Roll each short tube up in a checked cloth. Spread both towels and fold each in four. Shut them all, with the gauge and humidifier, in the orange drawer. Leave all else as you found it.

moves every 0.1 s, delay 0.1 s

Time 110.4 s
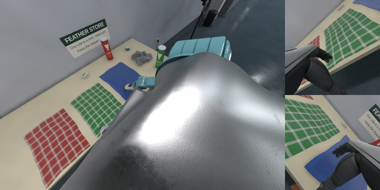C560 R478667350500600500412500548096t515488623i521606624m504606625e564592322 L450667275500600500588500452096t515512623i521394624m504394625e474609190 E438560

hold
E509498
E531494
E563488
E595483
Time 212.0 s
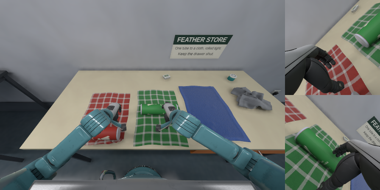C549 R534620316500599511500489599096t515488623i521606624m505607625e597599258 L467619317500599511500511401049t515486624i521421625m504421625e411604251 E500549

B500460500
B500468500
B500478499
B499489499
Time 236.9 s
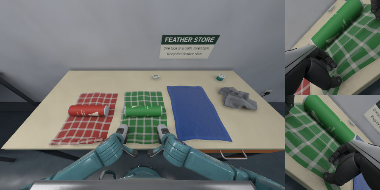C549 R526639295500600501500499600025t516530622i521567624m504571624e594605244 L478639295501600500500500400021t516469622i521435624m504431624e415608237 E500549

R500502500t501513496i499491498m500493499 L500501501t500493499i500506499m500504500
R500502500t500503500i500496499m500497500 L500502501t500501502i500501501m500501502
R501503500t500498502i500498501m500500502 Lt499504503i500500501
Rt500496503i500499501 L499503500t499505502m500500501
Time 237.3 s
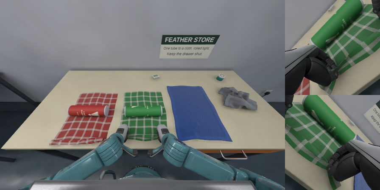C549 R526639295500600501500499600000t516545619i520559623m504562622e594605244 L478639295501600500500500400001t517457620i521442623m504438623e415608237 E500549

Rt499495503i500501502 Lt499504502i500499501
R500504500t499495502i500502501 Lt500504501i501498501m500499501
Rt499492502i500505501m500503501 L500504500t500507502i501495502m500497502
Rt499488503i501508502m500504502 Lt499511502i500492502m500495502
R501504500t499487503i501508502m500505502 L500503500t499511502i500491502m500494502
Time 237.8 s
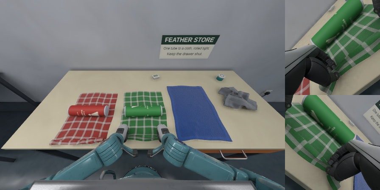C549 R526639295500600502500498600005t516540622i520558623m504562624e594605244 L478639295501600501500501400005t516462622i521443624m504439624e415608237 E500549

R501504500t500487503i501508502m500505502 Lt500511502i500490502
Rt500487502i500506501 Lt500509501i500492501m500495501
R500504499t500488502i500505501m500503501 L499504500t500508501i500493501
Rt500488502i500504501m500503501 Lt500507501i501494501m499497501
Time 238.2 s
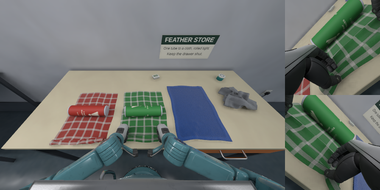C549 R526638296500600501500499600019t515532624i521566625m504566625e594605244 L478638296501600501500501400021t515471624i521435625m504434625e415608237 E500549

R500504499t500500501i500499500m500499500 L499503500t501498500i501500500m499500500
Rt501509499i500494499m500497499 Lt501486497i500508498m500504499
R500503500t501516496i500490497m500494498 Lt502475493i499515496m500508498
Rt502517495i499490497m500494498 Lt503471489i499518494m501509497
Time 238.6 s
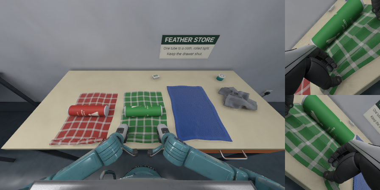C549 R526638295500600501500499600022t515529624i521566625m504566625e593605244 L478638295501600500500500400020t515470623i521435625m504434625e415608237 E500549

Rt502517494i499490497m500494498 Li499514495m500508498
R500501500t501510496 L500502500t502486494i500511496
R501502500t501506498i500495499 L500502501t501489496i500509497m500502500
Rt500503499i500496499m500499500 L500503501t501493498i500507499m500500501
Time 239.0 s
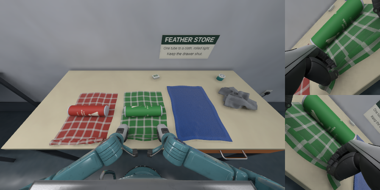C549 R526639295500600501500499600000t516544621i520558623m504559623e593605244 L478639295501600500500500400000t516456620i520443623m504443622e415608237 E500549

R500503500t500500501i500498500m500500501 Lt500498500i500504500m500499501
R500504500t500498501i500500501m500501501 Lt500500501i500502500m500499501
Rt500496502i500501501m500502502 Lt499501501i500501500m500499501
Ri500502501 L500503500t499502501i500499500
Rt500496501m500501501 Lt500502501i500499501m500499501
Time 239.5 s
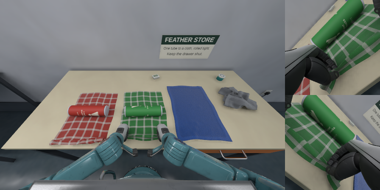C549 R526639296500600501500499600001t516542622i521557624m504559624e594605244 L478639296501600501500501400000t516459622i521444624m504442624e415608237 E500549

R500503500t499494502 Lt500504501i500498501m500498501
Ri501505501m500502501 Lt500505502i500495502
Rt500502500i501500500m500500501 L500503501t500499500i500499500m500500501
R501504500t501510497i500494498m500497499 Lt501492498i500503499m500502500
Rt502516494i499489497m500495498 Lt501490496i500505498m500503499
R500503501t503521490i499486494m500493497 Lt502484493i499510496m500505498
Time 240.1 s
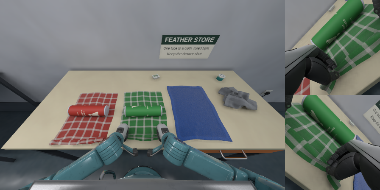C549 R526639296500600501500499600000t516543622i521557624m504558624e593605244 L478639296501600500500500400000t516459623i521444624m504443624e415608237 E500549

Rt503522489i499484494m500493498 Lt502480491i499512495m500505498
Rt503523488i499484493m501494498 Lt503477489i499515494m500506498
Rt503524488i499483493 L500503501t503476488i499516493
Rm500494498 Lt503475488m501505498
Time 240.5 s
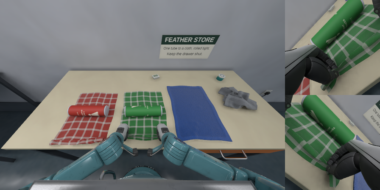C549 R526639296500600501500499600000t516544622i521556624m504554623e593605244 L478639296501600501500501400000t516457622i520443624m504447623e415608237 E500549

Rm500494497 Li500517493
R500503500t503524488i497483493
Rt503524488 Lt504475487i501518493m500506497
Rm500494497
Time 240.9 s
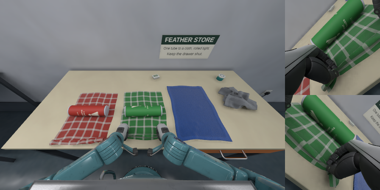C549 R526639296500600501500499600000t516544622i522556624m504553623e594605244 L478639296501600501500501400000t516457622i521443624m505446623e415608237 E500549

Rt503525487i498482492
Lt502474487
hold
R500503500t503525487m501493497 Lm501505498
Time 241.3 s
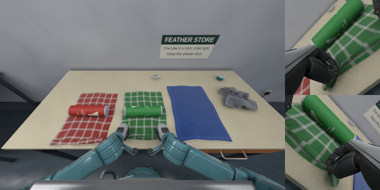C549 R526639296500600501500499600000t516545622i526555624m504553623e593605244 L478639296501600501500501400000t517457623i524445624m504449622e415608237 E500549

Ri494484493
hold
R500502500 L500502500i495517492
R501500500i495483492 L500500500
R501496501 L500496501i498518492
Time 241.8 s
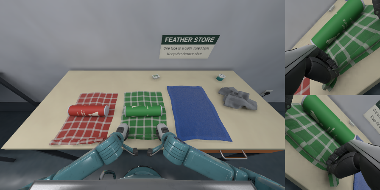C549 R526639296500600501500499600000t515545622i524555624m504553623e593605244 L478639296501600500500500400000t516456623i519444624m505449623e415608237 E500549

R500491502 L500491502500500501500
R499488503499500500500i501481491 L500487503500500501500
R499487504 L500487503t501475487i492516493
R500486505 L500486504
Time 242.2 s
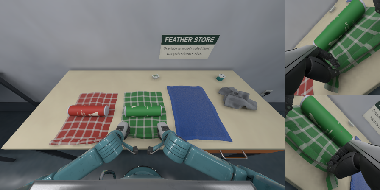C549 R526635297500600500500500600000t514545622i520556625m504553623e593605245 L478635297500600500500500400000t519455622i529447624m505449623e416608239 E500549

R500485506 L501485506t502475487m500506497
R500483510501500500500 L501483510501500501500i499520490
R500482513502500500500 L500483513
R500483514 L500483514502500500500
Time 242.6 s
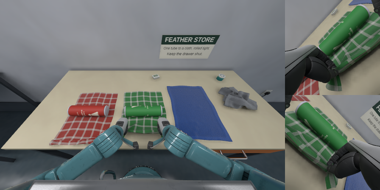C549 R526628300500600501500499600000t515545622i520556625m504553624e591605249 L478628300499600501500501400000t516454622i519443625m505448623e419609243 E500549

R500484515501500500500 L500484515
R500486516502500500500 L499485516501500500500
R500487516 L500487516501500500500
R500488516e497495516 L500489517502500500500
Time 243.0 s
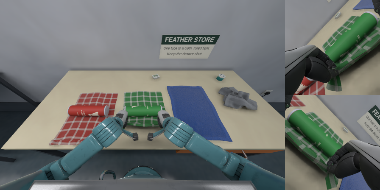C549 R526621307500600503500497600000t515545622i520556625m504553624e588604255 L478621307499600503500503400000t517454622i519443625m505448623e421608249 E500549

R500490517501500500500 L500490517
R500491519502500500500 L500490518501500500500e502495517
R500491519 L500491519501500500500
R500492518501500500500 L499492519502500500500
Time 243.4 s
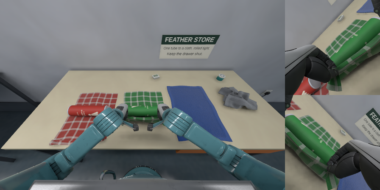C549 R526617314500600505500495600000t515545622i520556625m504553624e587603261 L478617314499600505500505400000t517454622i519443625m505448623e423607256 E500549

R500494517501500500500 L500494517
R501496515 L500496514501500500500
R501497511501500500500 L500497511
R500498506 L500498507
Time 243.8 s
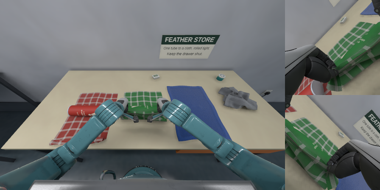C549 R526615321500600506500494600000t515545622i520556625m504553624e585601265 L478614321499600506500506400000t517454622i519443625m505448623e425605260 E500549

hold
R500500501
hold
hold
hold
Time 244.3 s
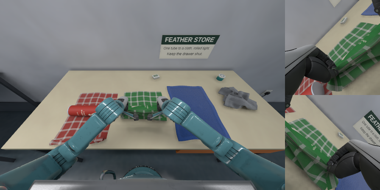C549 R526614323500600506500494600000t515545622i520556625m504553624e585600266 L478614322500600506500506400000t517454622i519443625m505448623e425605262 E500549

hold
R500500504 L500501505
R500501510 L500501511
R500501517499500500500 L500501517499500500500
R500502520 L500501520
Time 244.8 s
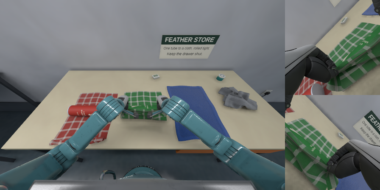C549 R526614325500600506500494600000t515545622i520556625m504553624e585600267 L478614325499600506500506400000t517454622i519443625m505448623e425604263 E500549

R500502521499500500500 L500502521499500500500
R500503520499500500500 L500503520499500500500
R500502519498500500500 L500503519498500499500
R500503518498501500500 L500503518498500499500
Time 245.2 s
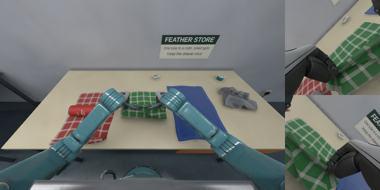C549 R526615334500600504500496600000t515545622i520556625m504553624e583598271 L478615334500600504500504400000t517454622i519443625m505448623e427602267 E500549

R500504518498500500500 L500504518497500500500
R500506518497500500500 L499506518497500500500
R500506518497500500500 L500506518497500500500
R500507516496500500500 L500507517497500500500
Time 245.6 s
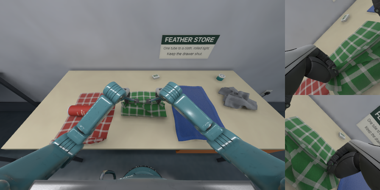C549 R526617342500600499500501600000t515545622i520556625m504553624e580596275 L478618341500600499500499400000t517454622i519443625m505448623e429600272 E500549

R500507514497500500500 L500507514497500500500e500492511
R500508512497500501500 L500508511497500500500e497492511
R500508510497500500500 L499508510497500500500e497492509
R500508509497500500500 L499509509497500500500e498493508
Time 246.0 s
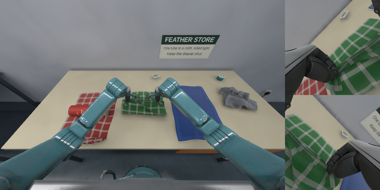C549 R526621347500600494500506600000t515545622i520556625m504553624e577595278 L478621347500600494500494400000t517454622i519443625m505448623e430597276 E500549

R500509508498500500500 L500509508498500500500
R501510508498500500500 L500510508498500500500
R501513506497500500500 L500510507497500500500
R501516504496500500500 L499510507497500500500
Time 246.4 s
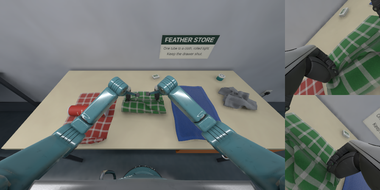C549 R526623351500600491500509600000t515546622i520556625m504553624e575593281 L478624351500600491500491400000t517454622i519443625m505448623e431595279 E500549

R501516503 L499510505498500500500
R500509503499500500500 L500508503498500500500
R500506501499500500500 L500506501
R500504501499500500500 L500505501499500500500
